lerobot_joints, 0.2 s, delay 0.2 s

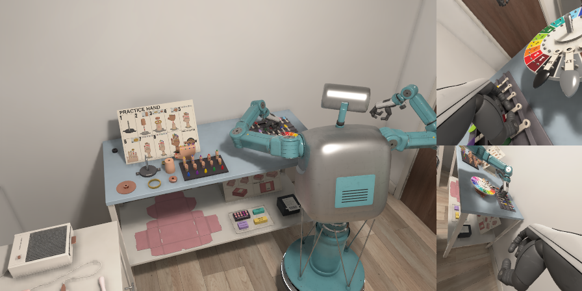R joints 14 79 42 125 111 -91 -10, 401 -351 165, 0 0 -100, 67 74 0, 8, tips 17 31 106, 18 63 108, 6 43 74. L joints 87 47 -62 89 98 -72 -39, 590 195 12, 0 0 -100, -25 97 0, 0, tips 17 -35 106, 19 -54 108, 7 -44 73. Torso joints 132. Base. Camera -1197 705 1221, 81 -8 -58, -11 -99 -2
{"right_j1.pos": 13.6, "right_j2.pos": 79.0, "right_j3.pos": 42.2, "right_j4.pos": 124.9, "right_j5.pos": 111.4, "right_j6.pos": -90.9, "right_j7.pos": -10.1, "right_grip.pos": 8, "right_thumb_x.pos": 17.4, "right_thumb_y.pos": 30.8, "right_thumb_z.pos": 106.5, "right_index_x.pos": 17.9, "right_index_y.pos": 63.5, "right_index_z.pos": 108.2, "right_middle_x.pos": 6.4, "right_middle_y.pos": 43.4, "right_middle_z.pos": 73.8, "left_j1.pos": 86.8, "left_j2.pos": 46.9, "left_j3.pos": -62.2, "left_j4.pos": 89.3, "left_j5.pos": 98.2, "left_j6.pos": -72.4, "left_j7.pos": -39.2, "left_grip.pos": 0, "left_thumb_x.pos": 17.2, "left_thumb_y.pos": -34.9, "left_thumb_z.pos": 106.0, "left_index_x.pos": 18.9, "left_index_y.pos": -53.9, "left_index_z.pos": 107.7, "left_middle_x.pos": 6.7, "left_middle_y.pos": -43.7, "left_middle_z.pos": 73.3, "t1.pos": 132.1, "forward.pos": 0.0, "left.pos": 0.0, "turn_left.pos": 0.0}

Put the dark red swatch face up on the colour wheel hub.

{"right_j1.pos": 13.6, "right_j2.pos": 78.9, "right_j3.pos": 42.2, "right_j4.pos": 124.9, "right_j5.pos": 111.4, "right_j6.pos": -91.0, "right_j7.pos": -10.1, "right_grip.pos": 8, "right_thumb_x.pos": 17.3, "right_thumb_y.pos": 30.7, "right_thumb_z.pos": 106.5, "right_index_x.pos": 17.9, "right_index_y.pos": 63.4, "right_index_z.pos": 108.1, "right_middle_x.pos": 6.4, "right_middle_y.pos": 43.4, "right_middle_z.pos": 74.0, "left_j1.pos": 92.3, "left_j2.pos": 46.6, "left_j3.pos": -59.8, "left_j4.pos": 91.7, "left_j5.pos": 100.0, "left_j6.pos": -78.0, "left_j7.pos": -33.6, "left_grip.pos": 0, "left_thumb_x.pos": 18.2, "left_thumb_y.pos": -37.7, "left_thumb_z.pos": 105.3, "left_index_x.pos": 19.8, "left_index_y.pos": -51.6, "left_index_z.pos": 107.3, "left_middle_x.pos": 6.7, "left_middle_y.pos": -43.7, "left_middle_z.pos": 69.1, "t1.pos": 132.2, "forward.pos": 0.0, "left.pos": -0.1, "turn_left.pos": 0.0}
